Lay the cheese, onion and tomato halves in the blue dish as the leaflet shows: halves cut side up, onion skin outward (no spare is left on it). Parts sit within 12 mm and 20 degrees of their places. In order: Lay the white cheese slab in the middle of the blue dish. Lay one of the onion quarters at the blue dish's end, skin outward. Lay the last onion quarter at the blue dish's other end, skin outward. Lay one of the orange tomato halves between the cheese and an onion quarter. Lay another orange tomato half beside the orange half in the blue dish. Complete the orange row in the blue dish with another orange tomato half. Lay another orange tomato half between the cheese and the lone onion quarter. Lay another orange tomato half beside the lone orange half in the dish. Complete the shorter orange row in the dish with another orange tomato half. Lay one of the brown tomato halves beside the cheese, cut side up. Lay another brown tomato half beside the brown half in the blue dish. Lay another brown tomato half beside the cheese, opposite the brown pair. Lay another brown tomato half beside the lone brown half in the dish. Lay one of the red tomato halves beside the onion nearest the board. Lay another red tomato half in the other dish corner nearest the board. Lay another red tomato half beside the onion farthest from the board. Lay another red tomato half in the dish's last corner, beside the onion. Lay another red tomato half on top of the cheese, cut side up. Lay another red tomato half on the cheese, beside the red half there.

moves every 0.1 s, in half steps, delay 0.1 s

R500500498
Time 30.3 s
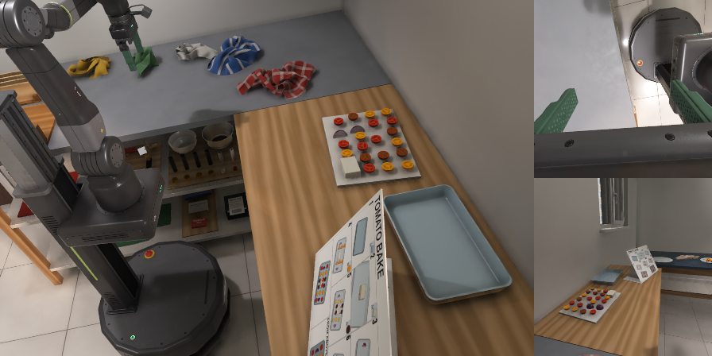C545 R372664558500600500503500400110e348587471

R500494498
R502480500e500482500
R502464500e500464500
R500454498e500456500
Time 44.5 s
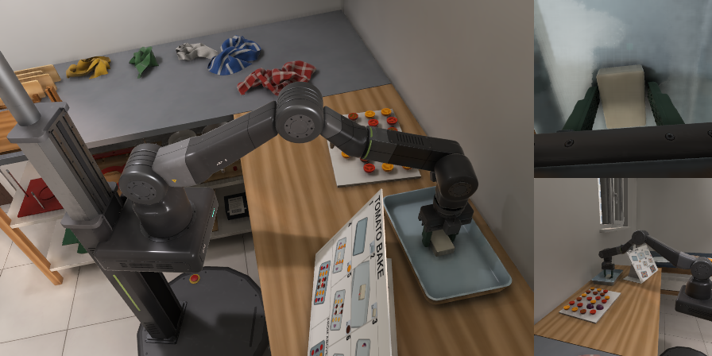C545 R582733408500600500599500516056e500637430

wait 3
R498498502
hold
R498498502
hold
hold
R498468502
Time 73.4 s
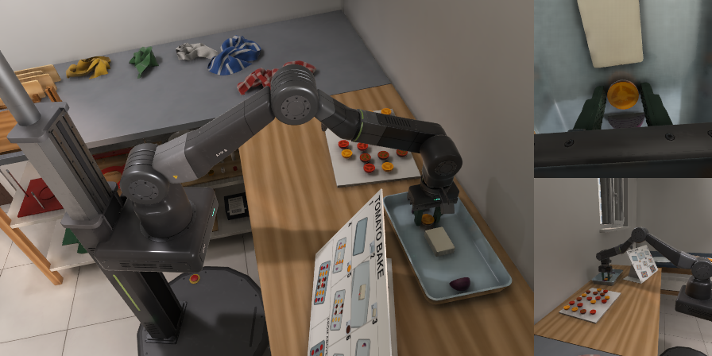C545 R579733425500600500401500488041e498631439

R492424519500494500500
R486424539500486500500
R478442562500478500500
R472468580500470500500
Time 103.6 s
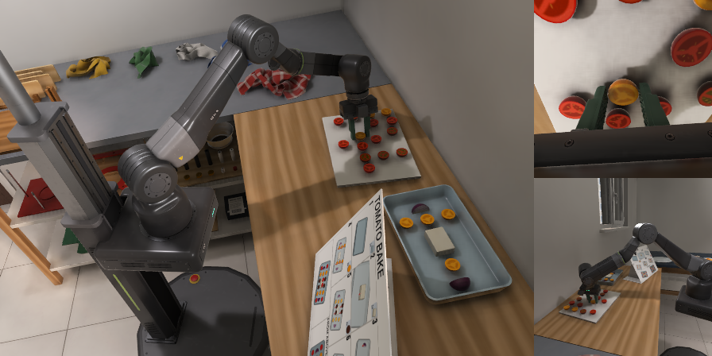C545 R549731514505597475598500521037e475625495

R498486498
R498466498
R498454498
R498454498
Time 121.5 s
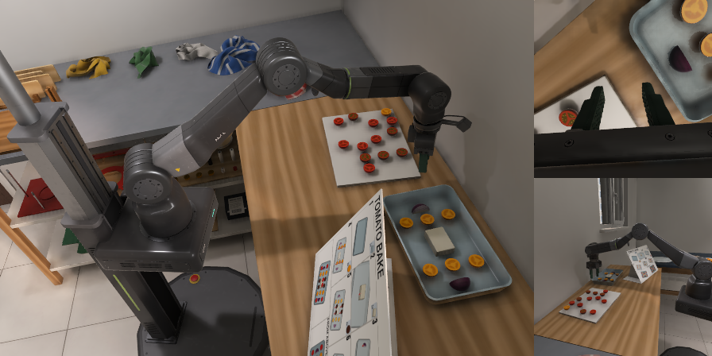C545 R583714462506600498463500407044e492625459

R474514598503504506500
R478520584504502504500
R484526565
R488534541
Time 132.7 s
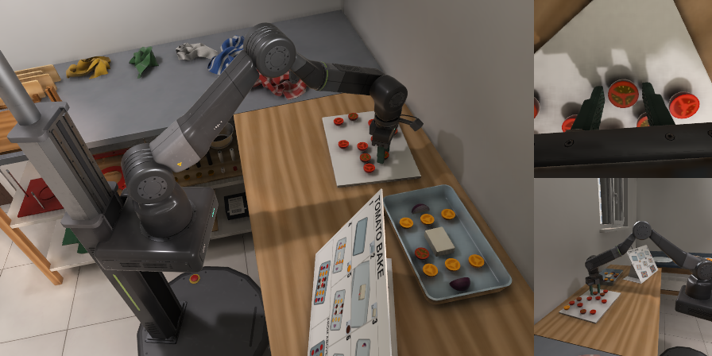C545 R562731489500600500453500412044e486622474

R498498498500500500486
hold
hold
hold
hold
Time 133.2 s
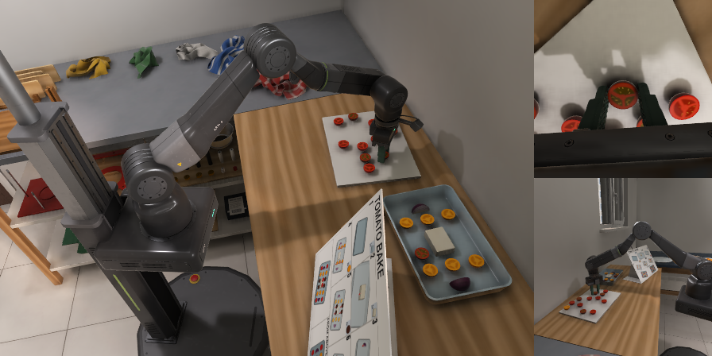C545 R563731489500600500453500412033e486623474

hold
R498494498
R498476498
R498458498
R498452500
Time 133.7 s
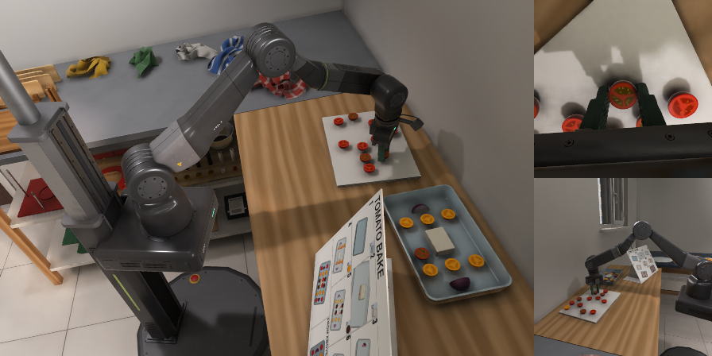C545 R563730489500600500453500412032e485622473

R498458500
R498474500
hold
R496498498
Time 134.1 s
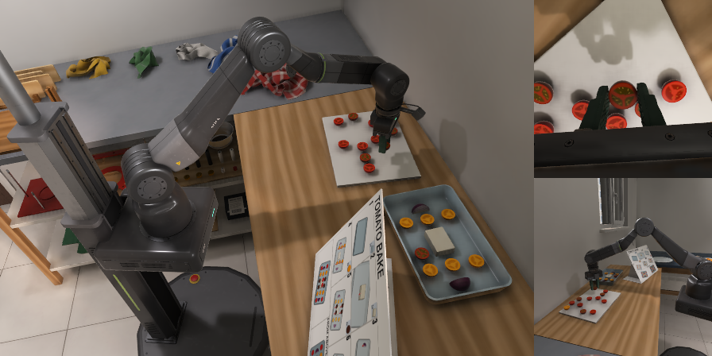C545 R563721489500600500453500412032e483618473

hold
R499496494
R501488472
R501480448
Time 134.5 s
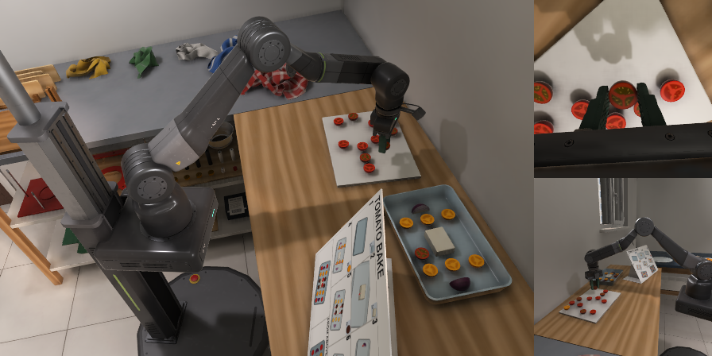C545 R563721488500600500453500412032e483617472

R501476424500502500500
R503476410500504500500
R504480402500504500500
R504482398500504500500
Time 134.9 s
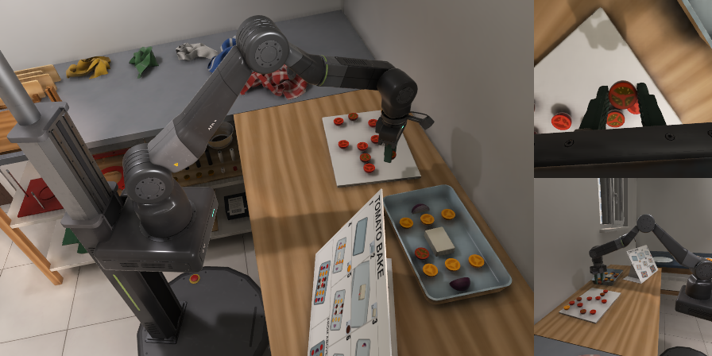C545 R564716471500600500452500413032e483613464

R504486396
R502490396500504500500
R504494398
R504498398498504500500
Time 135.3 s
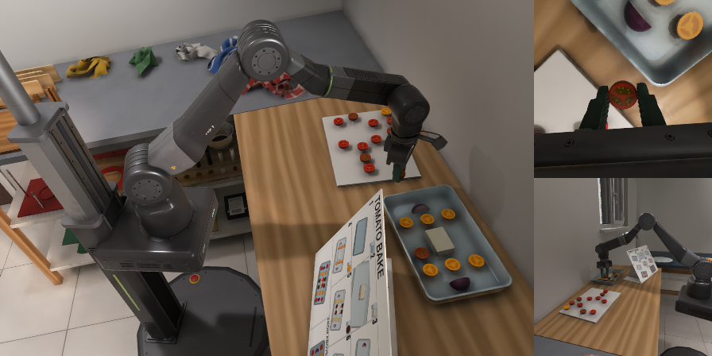C545 R565714448500600501449501414032e483611453

R504502398498504500500
R504504398500504500500
R504512400500504500500
R503526406
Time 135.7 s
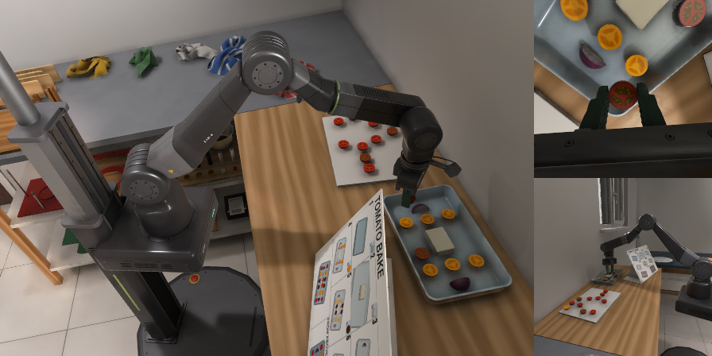C545 R566715426500600501447500415032e485612441

R503540426498502498500
R501550448
R499554472
R499552488500500500500
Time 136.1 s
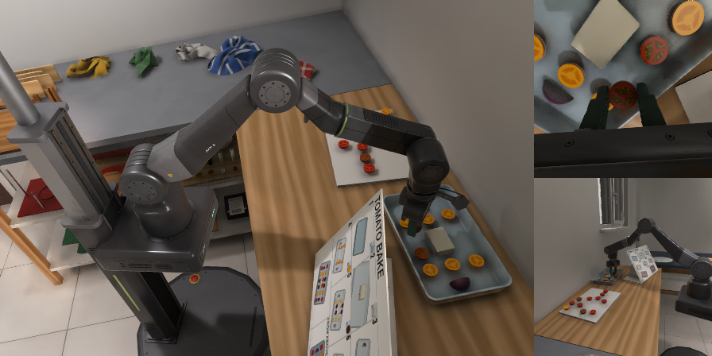C545 R567723412500600500446500416032e489617433

R498540498
R498528500500500500508
R498512502
hold
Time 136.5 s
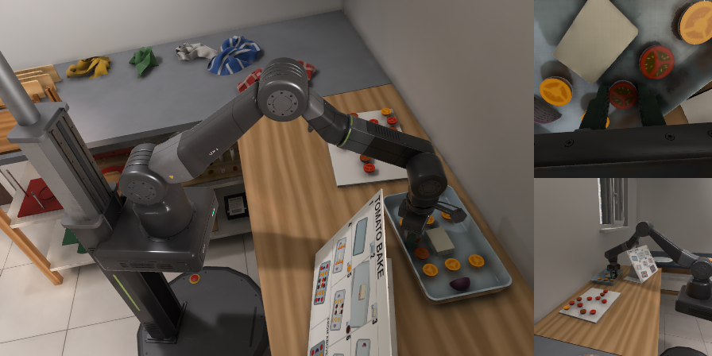C545 R567733410500600500446500416032e493622432

R498500500
hold
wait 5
R498500502
hold
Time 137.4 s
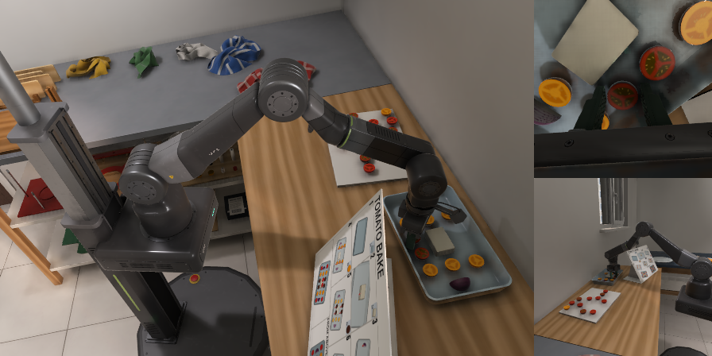C545 R567733410500600500446500416040e493622432

R498498502
hold
hold
R498472502
R497444506500500500504
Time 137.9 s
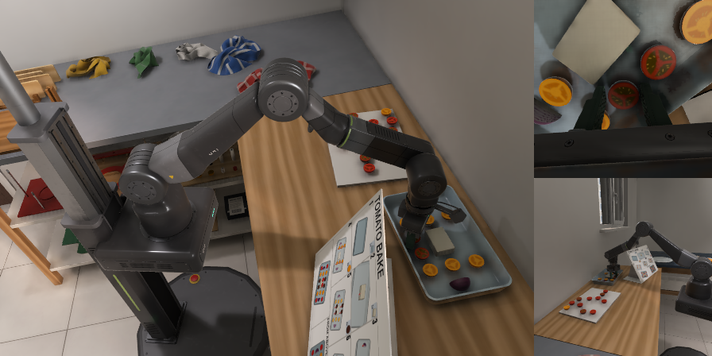C545 R567733411500600500446500416040e493622432

R492428523500502498500
R485428547498504498500
R483444573496508496500
R479464588495512493500
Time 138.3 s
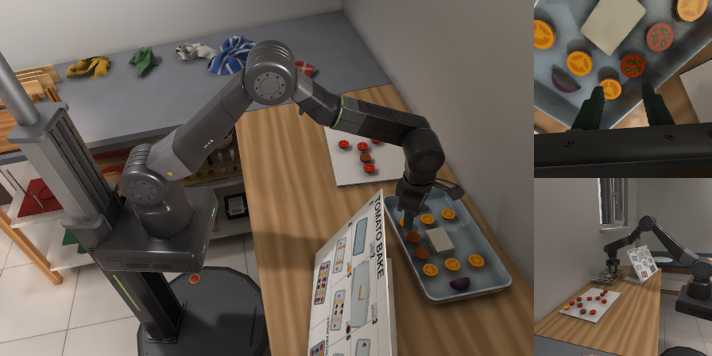C545 R566720416501600500444500417044e487614435

R477480594493514491500
R475488596493516491500
R475492596493514491500
R476496598493514491500
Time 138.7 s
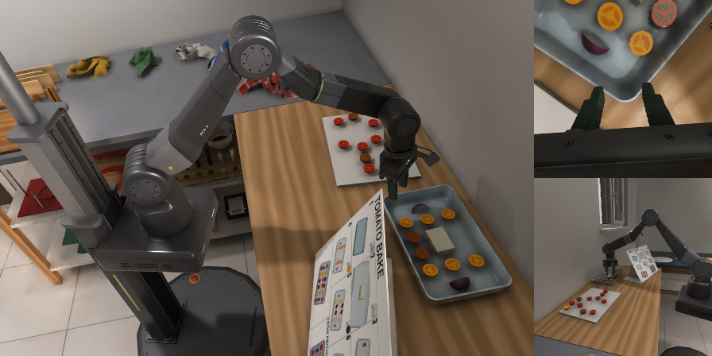C545 R560714439507600493435500424044e480605447

R476498598493514491500
R475500596493514491500
R475502594493516493500
R475504594493516493500
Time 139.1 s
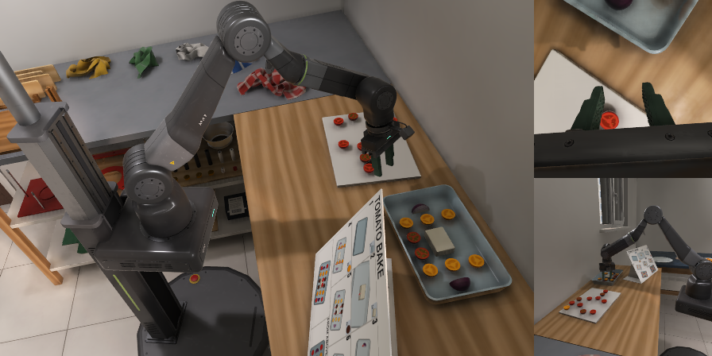C545 R555714460513598486427500432044e474602460

R475510592493514493500
R476514584495510493500
R481522570496506496500
R484528557498504498500
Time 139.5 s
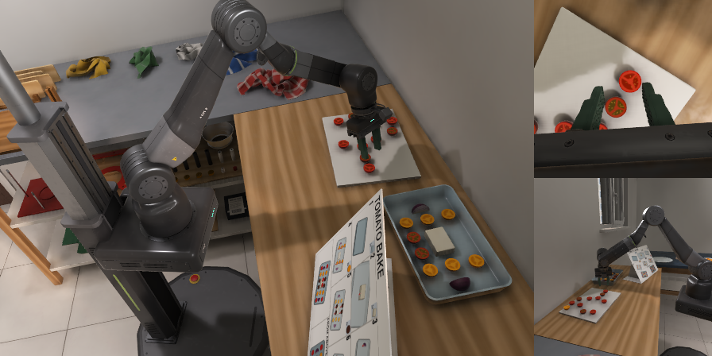C545 R551717480516597480421500439044e471604472

R488534537
R492532517
R495520506
hold
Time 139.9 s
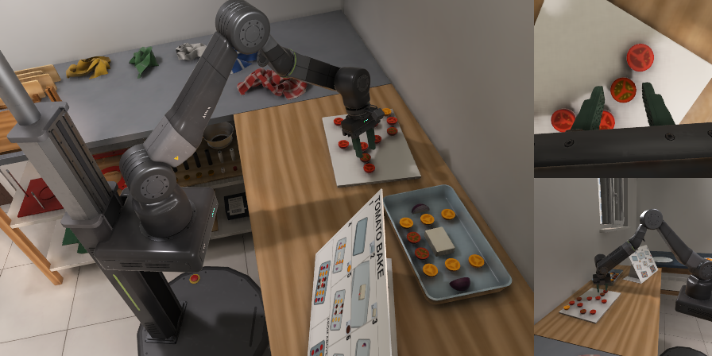C545 R549724487516596479420500440044e472608478

hold
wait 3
R498498496
hold
hold
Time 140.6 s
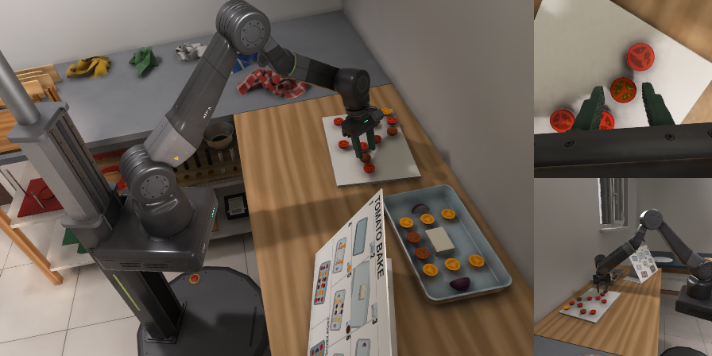C545 R549724487516596479420500440044e472609479

hold
R498512498
R498524498
R498528498
R498522498
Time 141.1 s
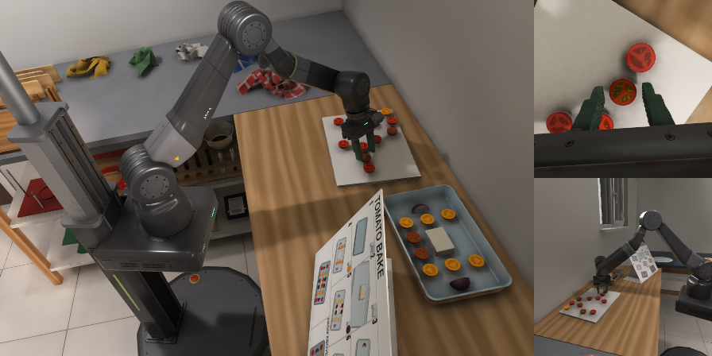C545 R549727487516596479420500440044e473610479

hold
R498502500
hold
R498498500502500500486
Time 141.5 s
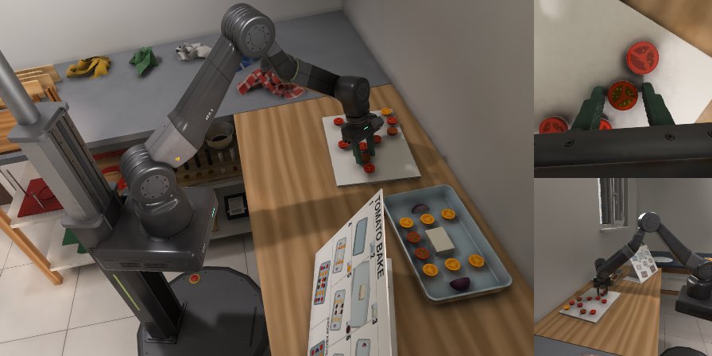C545 R549730487516596479420500440044e474612480

R498498498
R498498498500500500500
hold
hold
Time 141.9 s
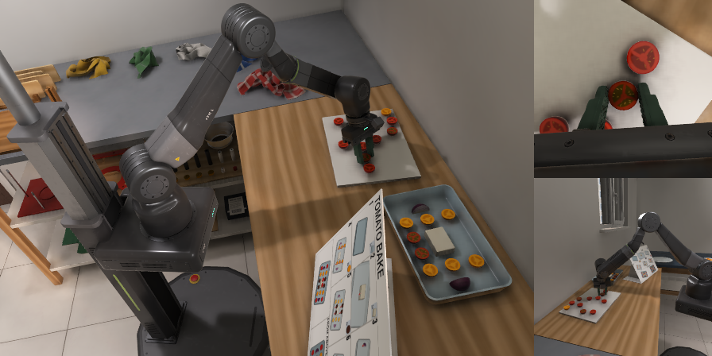C545 R549731487516597480420500440033e474612480

hold
R498488498
R498468498
R498454498
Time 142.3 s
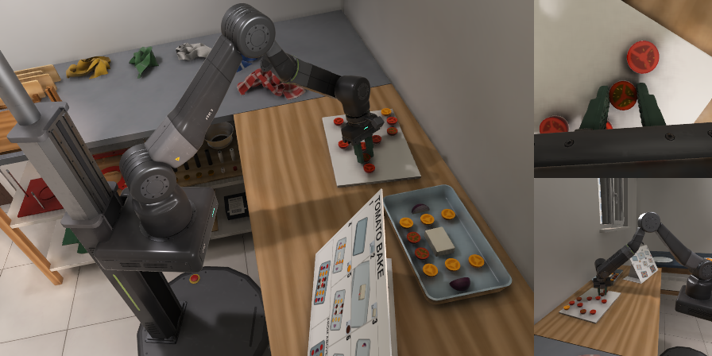C545 R549730487516597479420500440032e474611480

R496452498
R498464498
R498482500
hold
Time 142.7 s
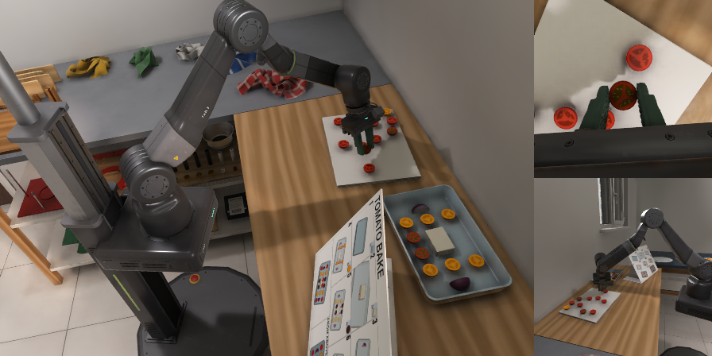C545 R549721487516597479420500440032e471607478

hold
R498498498
R506494484
R520486462500498500500
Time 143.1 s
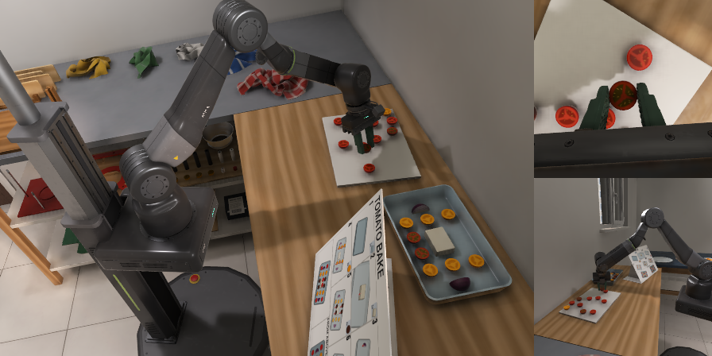C545 R549720487516597479420500440032e471607478

R532478437500494500500
R542478420500490500500
R549480410500486500500
R553482407500486500500
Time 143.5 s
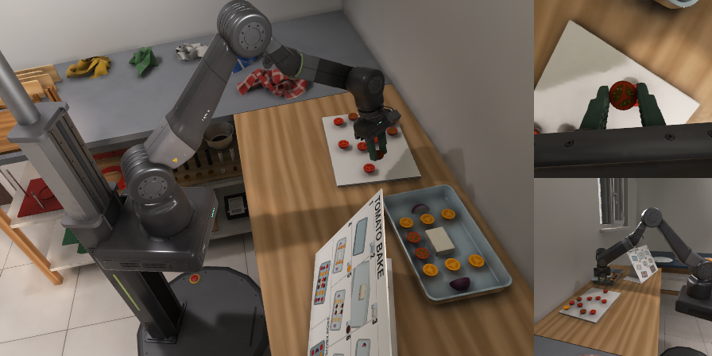C545 R557717473517597480424500435032e473606471

R552484405500484498500
R552488405500484498500
R552490405500484500500
R554492405500484500500
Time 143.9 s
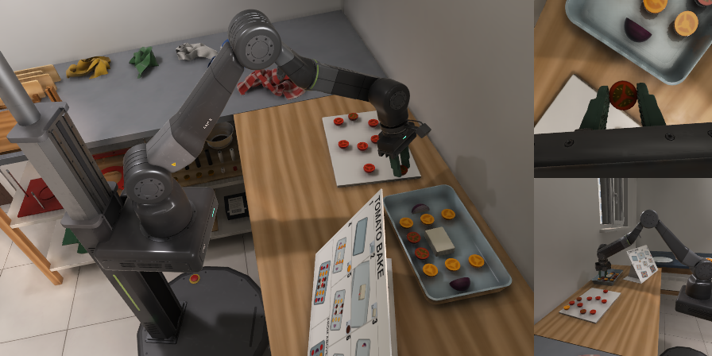C545 R569714452519597483432500427032e479607459

R553496407498486500500
R551498407498486498500
R551502407500484498500
R552504405500484500500
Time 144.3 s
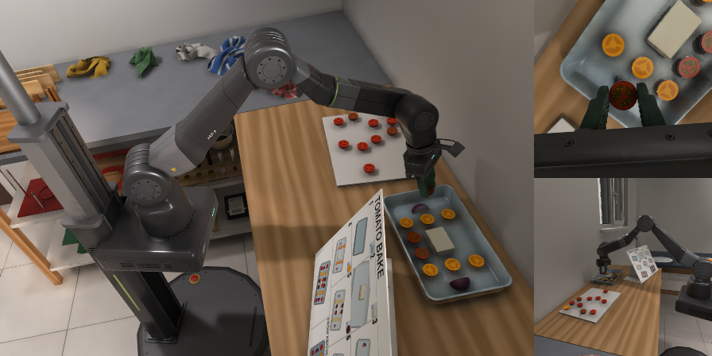C545 R581714432521597485441500419032e486613449

R551510407500484500500
R551516409500486498500
R546526418500488498500
R537540431
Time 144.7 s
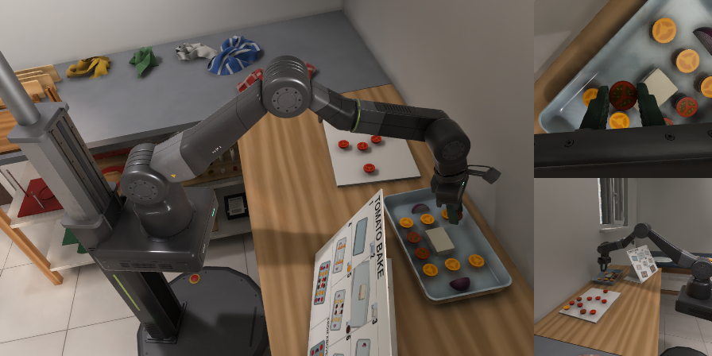C545 R593717411522597488451500413032e494624437

R527550452498496500500
R513554473
R503548490
R498536498
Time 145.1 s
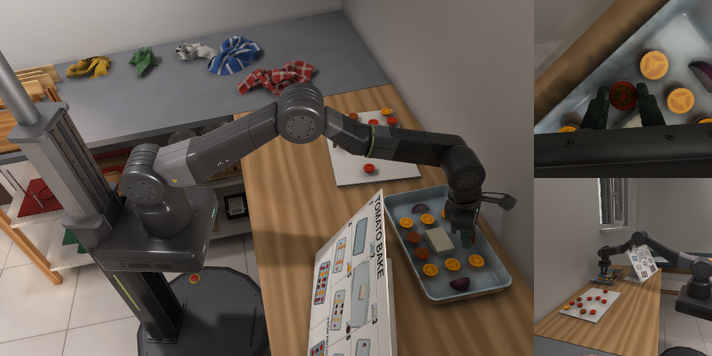C545 R598728402522597488453500411032e500638431

R498524500500500498509
hold
hold
hold
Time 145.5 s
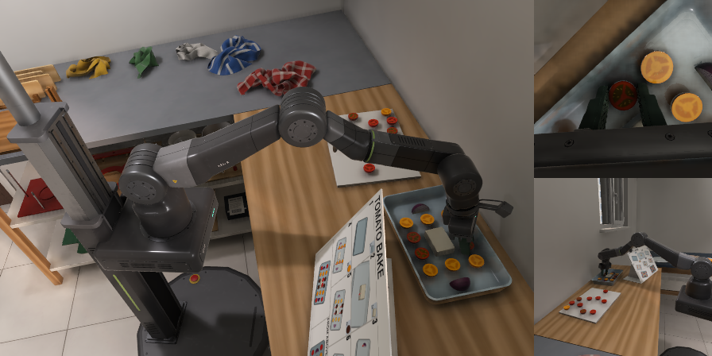C545 R598732402523597488453500411041e501640431

hold
hold
R498498502
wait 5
R498498502
hold
hold
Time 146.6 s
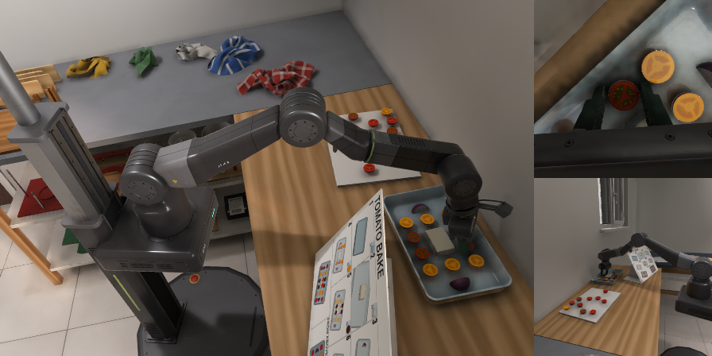C545 R598733402523597488453500412041e501640431

hold
R498468502
R495438508500500500504
R491424533500498500500
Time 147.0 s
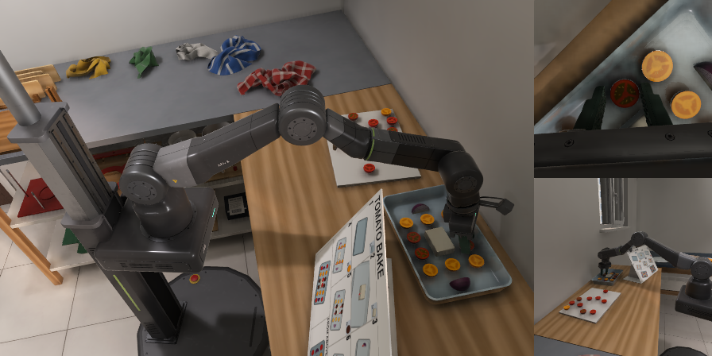C545 R598728403523596488453500412041e501639431

R484432563500492500500
R481450591500484500500
R478468602500478500500
R477484608500474500500
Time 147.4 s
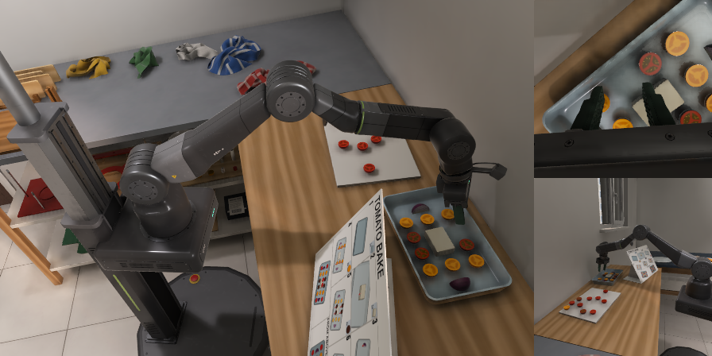C545 R595716418524596490461500408045e496627437

R475488610500472500500
R475492610500472500500
R477494610500472502500
R477496610500472502500
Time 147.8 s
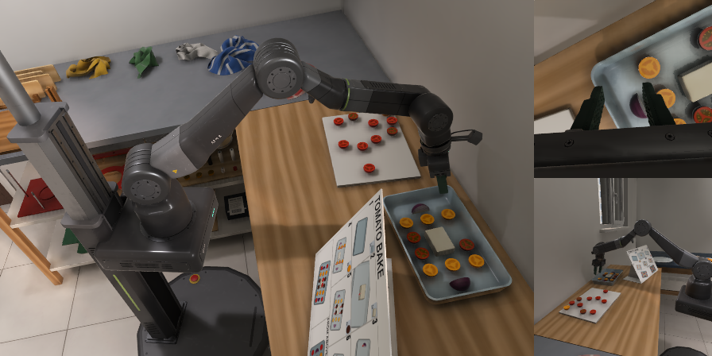C545 R590714442526596495481500402045e491620448

R475496610502472500500
R475496610502472500500
R475498608500472500500
R475502608500472500500
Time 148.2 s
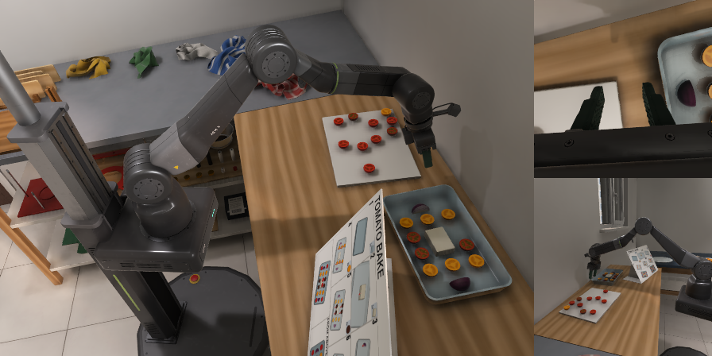C545 R585713467526597500503500400045e487617459

R475504608502472500500
R475504608502472500500
R475504608500472500500
R476508606500474500500
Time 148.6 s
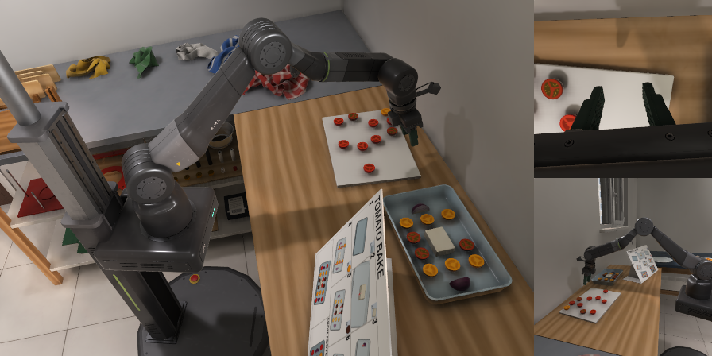C545 R580714491525597506524500403045e484617470

R478512600502478500500
R482520585502486500500
R483528569
R488532545500498500500
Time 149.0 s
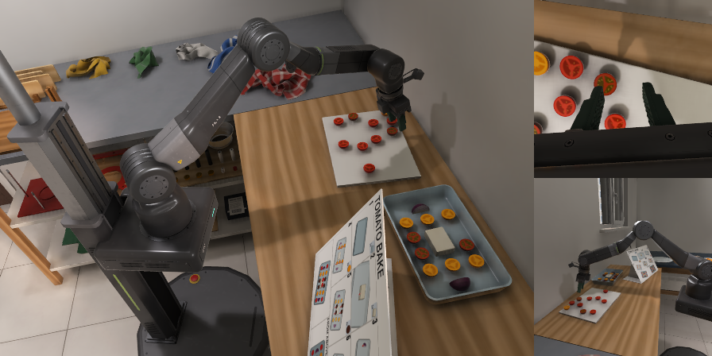C545 R576719512524597509537500407045e482622480

R492532523
R495520508
R498506502
hold
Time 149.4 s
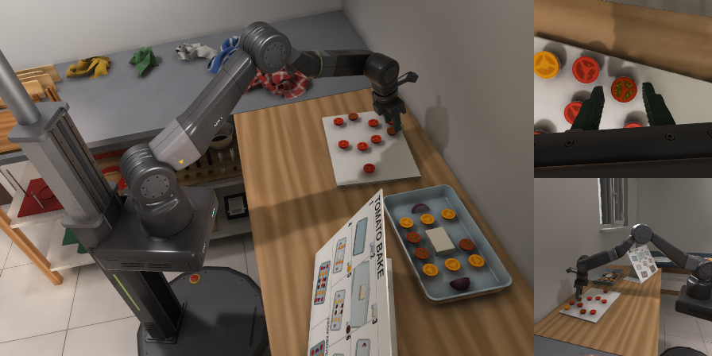C545 R575724517524597509537500407045e482626485

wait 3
R498498496
hold
R496496496
hold
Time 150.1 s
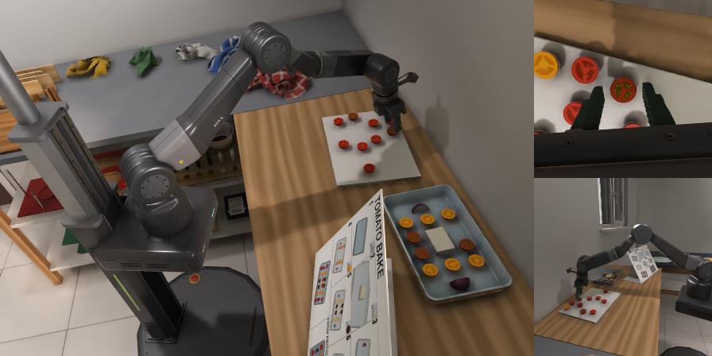C545 R575724517524597509537500407045e483626485

R498498498
hold
R498506498
R498518500
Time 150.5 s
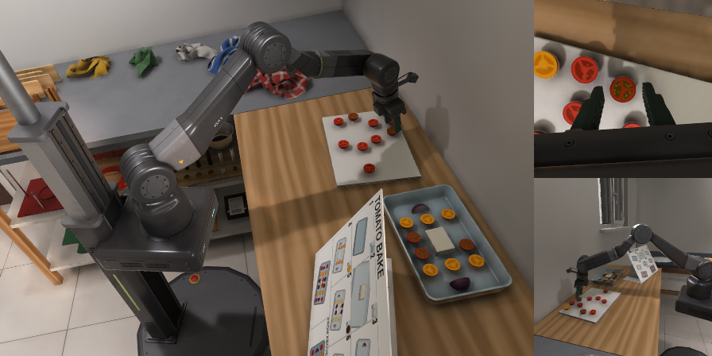C545 R575724516524597509537500407045e482626484

R498528500
R498526500
R498518498
hold
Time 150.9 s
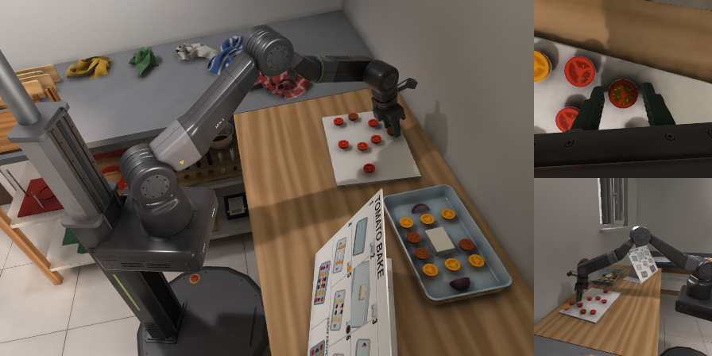C545 R575730517524597509537500407045e484629485

hold
R498496498500500498485
hold
hold
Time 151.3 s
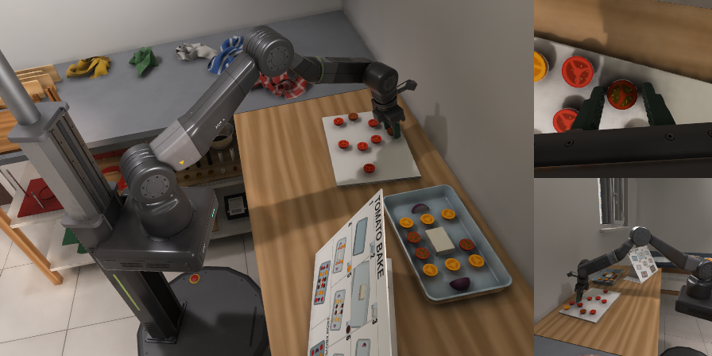C545 R575731516524597509537500407045e484629485

hold
hold
hold
R498494500
R498478500
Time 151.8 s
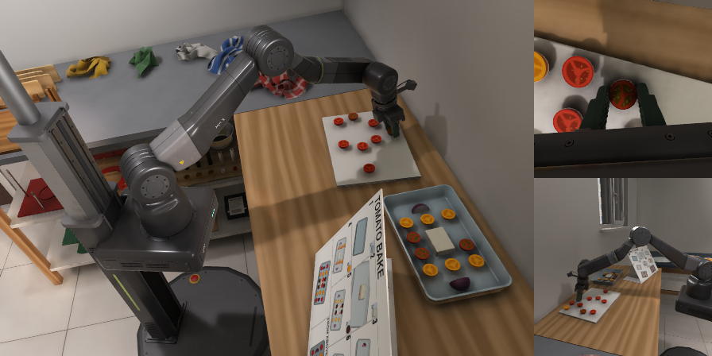C545 R575731516524597509537500407032e484629485

R498458498
R496452498
R496456498
R498474498
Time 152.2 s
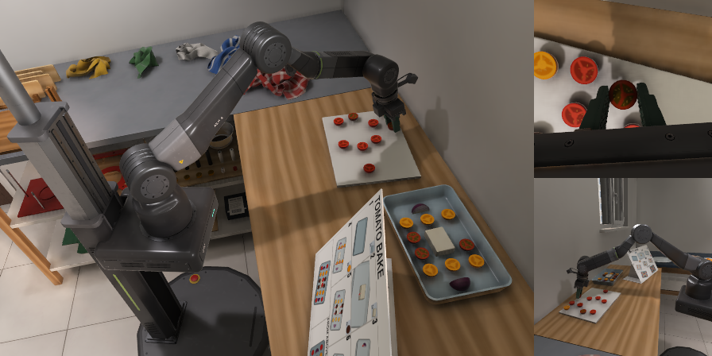C545 R575724516524596509537500407032e482625484

hold
hold
hold
R503488474
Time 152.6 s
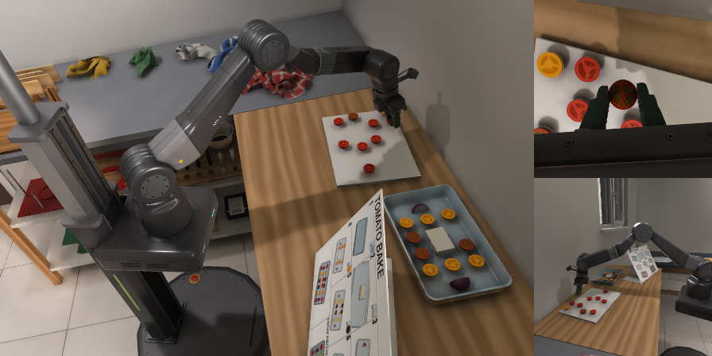C545 R575721516524597509537500407032e482624484

R507478446500498500500
R514474421500492500500
R515478407500488500500
R518480401500488500500
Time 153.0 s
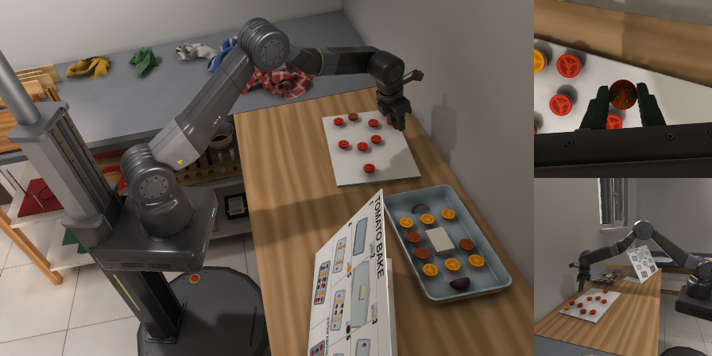C545 R577718509524597510539499408032e482621478

R518482399500486500500
R518486399500486500500
R516488399500486500500
R516492397500486500500
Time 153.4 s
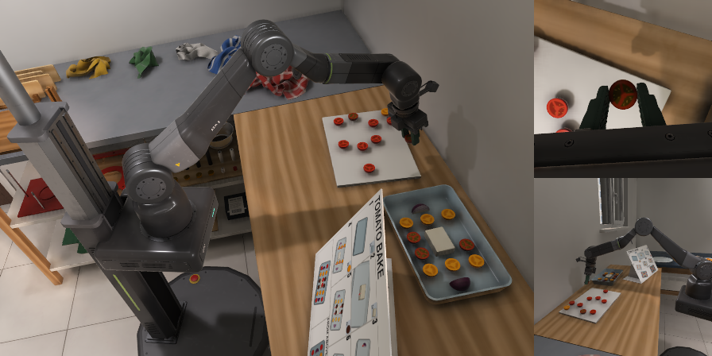C545 R581715487523597512548500412032e485617466

R518494397500486500500
R518496397500486500500
R518496399500486500500
R518500399500488500500
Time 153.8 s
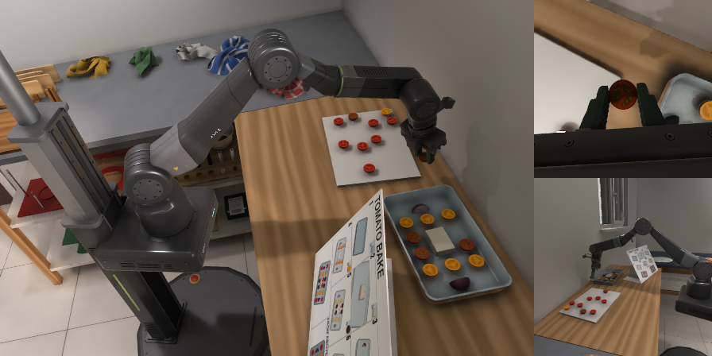C545 R586713462521597515559500419032e489618454

R518502397498488500500
R518504397500486500500
R518506399500486500500
R518514401500488500500
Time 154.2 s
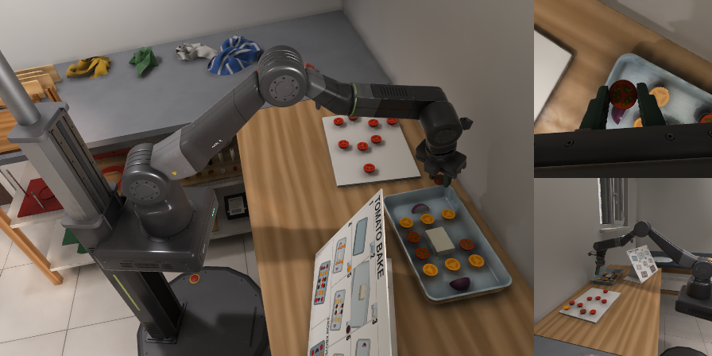C545 R590714440519597517567500425032e493623442

R515524407500488500500
R512538421
R510546441500496500500
R505550466
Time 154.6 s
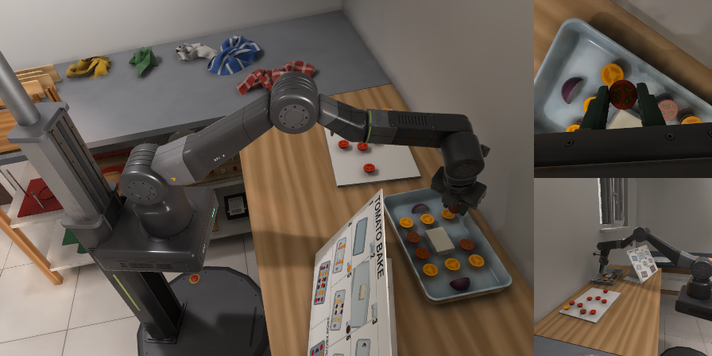C545 R594720420518597519573500431032e498632431

R501550486
R498540496
R498528498500500498508
R498514500
